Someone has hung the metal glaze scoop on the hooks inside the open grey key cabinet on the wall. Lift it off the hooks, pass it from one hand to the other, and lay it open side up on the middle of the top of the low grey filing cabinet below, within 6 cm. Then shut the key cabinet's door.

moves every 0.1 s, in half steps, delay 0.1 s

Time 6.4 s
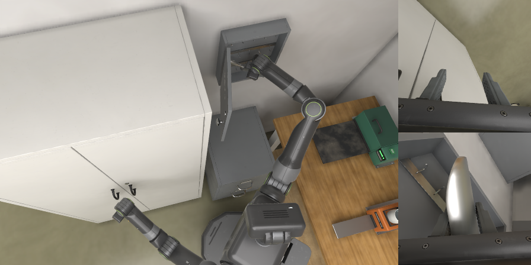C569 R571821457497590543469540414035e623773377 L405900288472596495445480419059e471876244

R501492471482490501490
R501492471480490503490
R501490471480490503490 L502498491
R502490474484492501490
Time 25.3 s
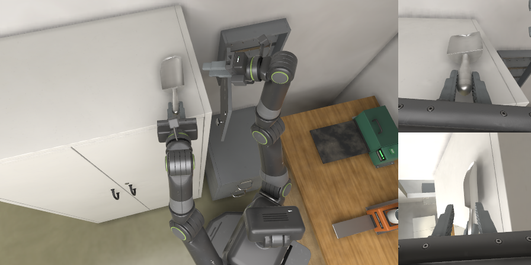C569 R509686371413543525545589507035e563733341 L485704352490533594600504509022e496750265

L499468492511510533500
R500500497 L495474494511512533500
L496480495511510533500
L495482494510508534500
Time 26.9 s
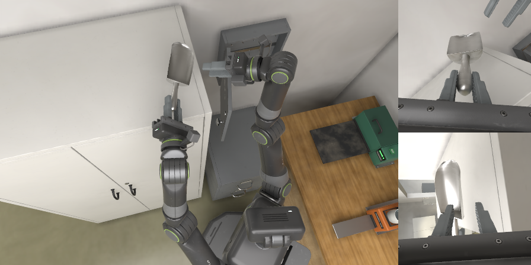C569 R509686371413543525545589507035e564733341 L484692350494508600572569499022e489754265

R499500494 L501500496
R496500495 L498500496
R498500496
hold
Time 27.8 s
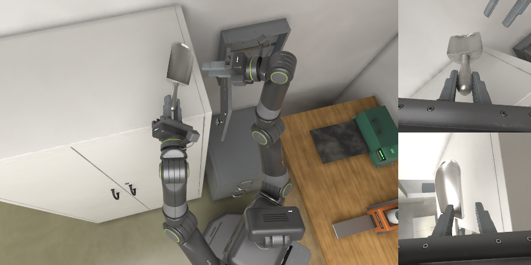C569 R508687371413542525545589507035e563734341 L484692350494508600572569499022e489754265

R465522521503504500500 L515496511502502514500
R465520521503504500500 L511498508502502511500
R468516514503504500500
R478510503 L503498492
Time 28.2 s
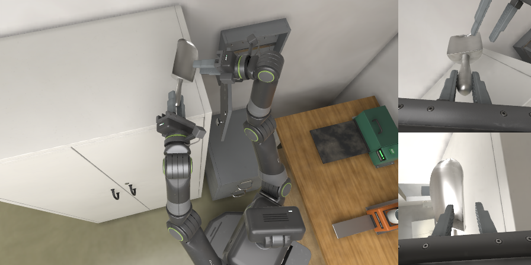C569 R501691377414543527546589507035e557738345 L486692353495508600566575497022e493753266

R489504495
hold
hold
R505500496500502500465
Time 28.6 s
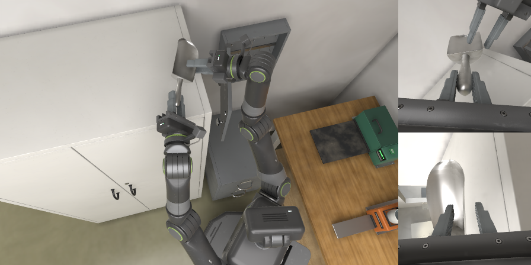C569 R497693378414542529546589507035e554740347 L486692353495507600565576497022e492753266

hold
hold
hold
hold
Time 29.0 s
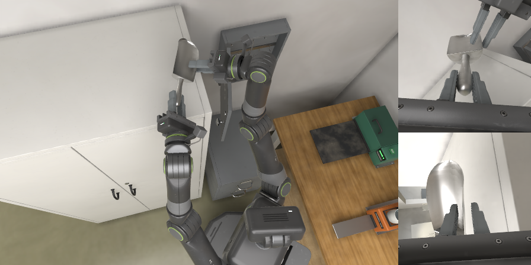C569 R498693378414542529546589506014e554740347 L487692353495508600565576497022e493753266

hold
hold
hold
R502500494501498498500
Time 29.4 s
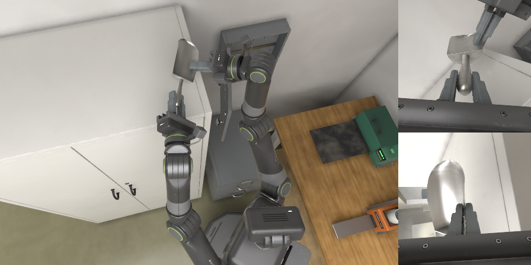C569 R498692378414542529546589506003e554740347 L487692353495507600565576497022e492753266

hold
R502500494
L502498494499500502528
hold
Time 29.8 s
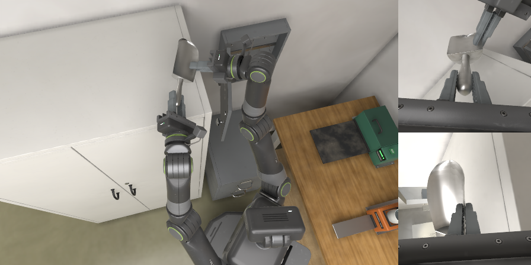C569 R498693378414542529546589505003e554740346 L487692353495508600565576497022e492753266

L502498494
hold
hold
hold
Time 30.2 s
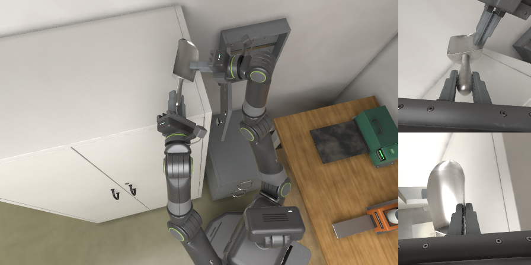C569 R498693378414542529546589505003e554740346 L487692353495508600565576497022e493752265

hold
hold
L503498485
L505494459
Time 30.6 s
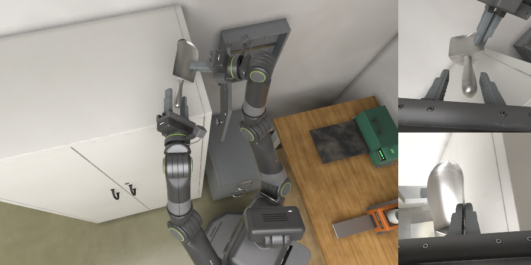C569 R498693378414543529546588507003e555739346 L487692353495508600565576497050e493752265

R505496504500502503500 L507488430501502498500
R516490532504506508500 L508484412500502500500
R532486561508510516500 L510482408
R554480585511518523500 L517478423
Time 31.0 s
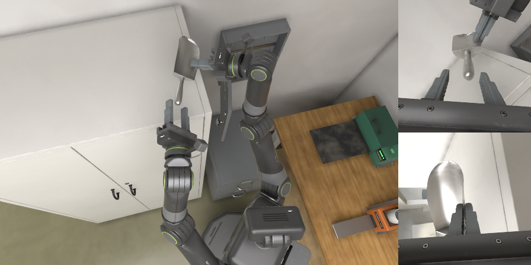C569 R499692381414540531544589507003e555740348 L488690341496508600565576497050e487754262

R572478598513524527500 L519480447499502502500
R588482597515528531500 L515488473
R596490588512534534500
R594508579508538533500
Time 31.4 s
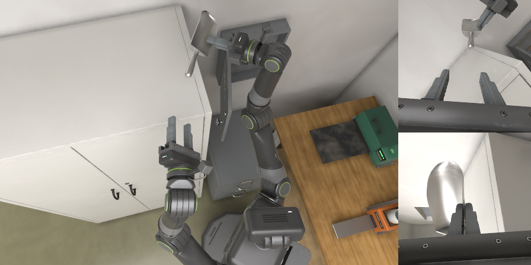C569 R513688402415520548528596509003e558748362 L490686329496508600564576496050e484751257

R588526572505542534500
R583540569502544531500
R582554568499546529500
R582564570499546529500 L503498492
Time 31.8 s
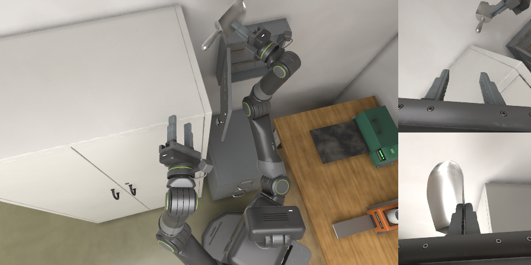C569 R533694420432498573506599508003e563766380 L490686330496508600564576496050e484751257

R581570572498546526500
R583572569499548522500
R583572563502550521500
R581570555506550519500
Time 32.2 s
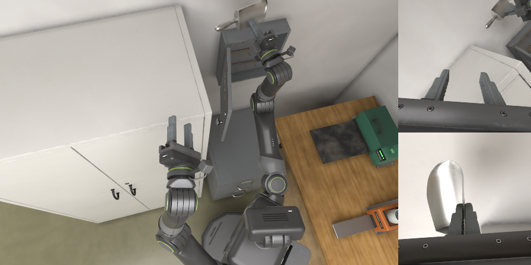C569 R551709436464488592489599509003e576787393 L490686330497508600564576496050e484751257

R578566545511550515500
R574560534518548513500
R568556525523546509500
R559554514528544506500
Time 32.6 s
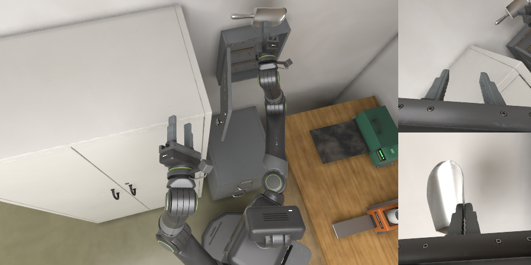C569 R566722446498479598483596520003e596803397 L490686330497508600564576496050e484751257

R544554505535540503500
R522560497542532501500
R504572488543522499500
R492588484541510498500
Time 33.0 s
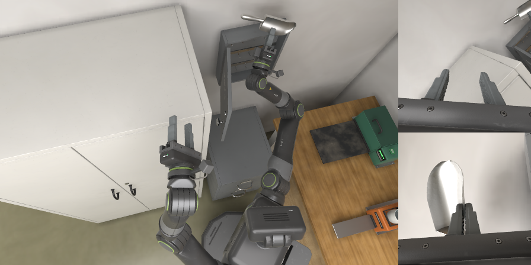C569 R577736449530453583491585552003e615810393 L491686329497508600564576496050e484751257

R489602482537500500500
R494610481530494503500
R501614481522492507500
R510618483515490511500
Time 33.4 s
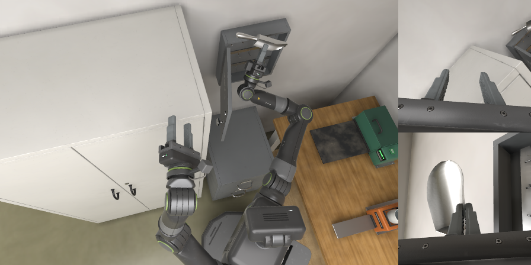C569 R574758446531431566492567574003e625816390 L490686330497508600564576496050e484751257

R519620484508490513500
R528618486501492516500
R533616485497494518500
R539616484493496517500
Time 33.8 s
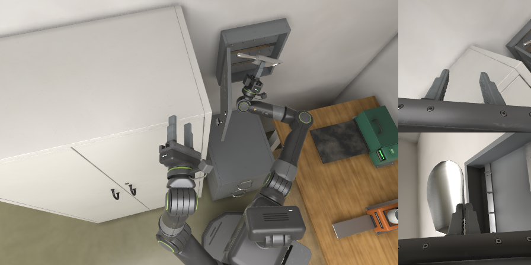C569 R577785443533430563481561577003e629829387 L490686330497508600564576496050e484751257

R542616486487498518500
R544616488483502517500
R542618486477506515500
R542620486472508514500
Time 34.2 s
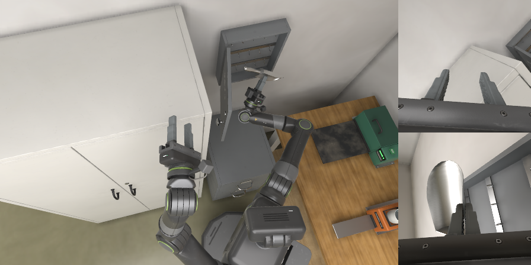C569 R586811441540441570471564571003e634842381 L490686329497508600564576496050e484751257

R541620485468508514500
R536620484465508511500
R533622485460508510500
R530626483455508507500
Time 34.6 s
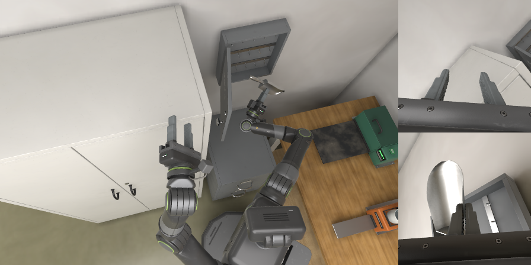C569 R594835439548460578469575558003e637855374 L490686330497508600564576496050e484751257

R524628481452508504500
R517628477448504504500
R511626475446502503500
R505622474447498501500
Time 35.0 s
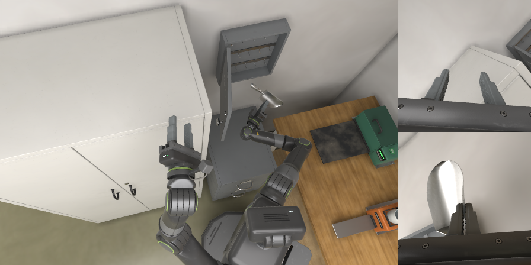C569 R600868435555495584468591527003e639866365 L490686329496508600564576496050e484751257

R499620472447496501500
R494618468448494504500
R489614465448490504500
R484610461448486504500
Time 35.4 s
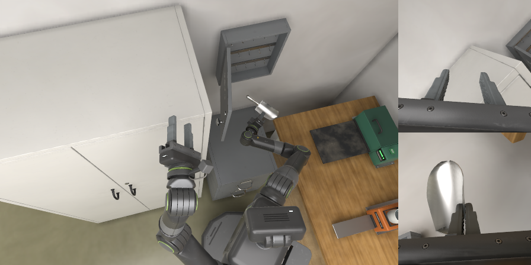C569 R600895430553529580467593488003e639874358 L490686329496508600564576496050e484751257

R479606457448486507500
R474602454450484508500
R468598452452480512500
R465596450453478513500
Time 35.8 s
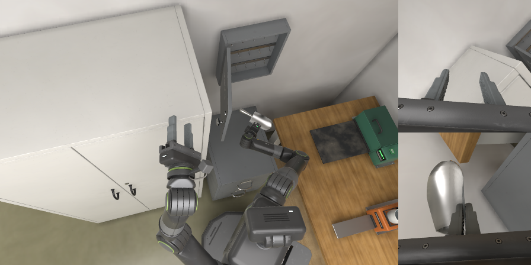C569 R595919421543561567467580449003e638879353 L490686329496508600564576496050e484751257

R461592449454478516500
R456584448456478520500
R455578450462478522500
R461566459470480520500
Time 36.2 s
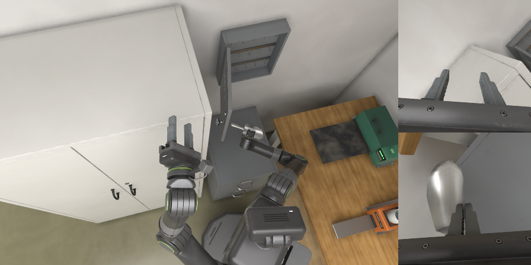C569 R587940410525585546471552420003e636882349 L490686329496508600564576496050e484751257

R468552469477486518500
R483526483487492511500
R496506492
hold
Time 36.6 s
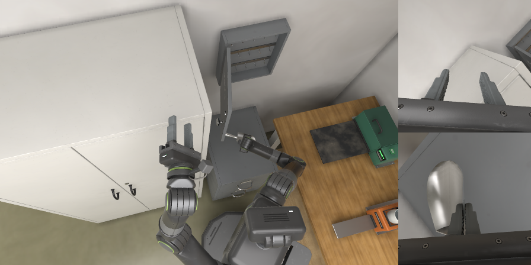C569 R580952404509594532475534409003e635884347 L490686329496508600564576496050e484751257

hold
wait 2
R500496500
R499496502
hold
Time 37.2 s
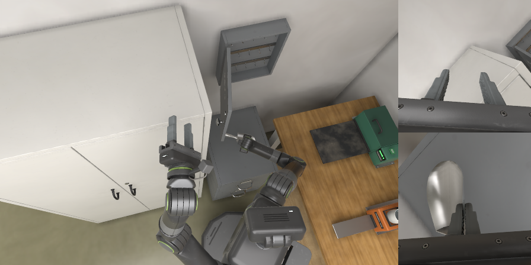C569 R580952404509594532475533409003e635884347 L490686329497508600564576496050e484751257

hold
hold
R502502497 L502502494
R502514497e497518500 L502514494e502518501
R500530497e496536502 L501532496e502534501
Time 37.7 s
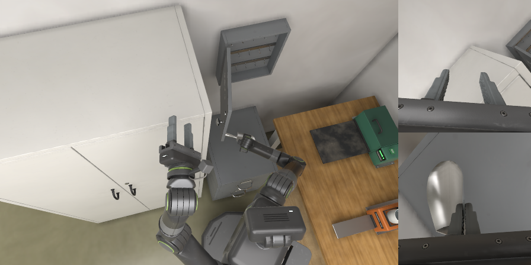C569 R580952404509594532475533409003e635884347 L490686329496508600564576496050e484752257

R500542497e494546501 L498546496e498548503
R498548499e492548497 L501552496e491554506
R500544497e494546498 L501546496e495548504
R500536497e497542500 L502538494e502540501
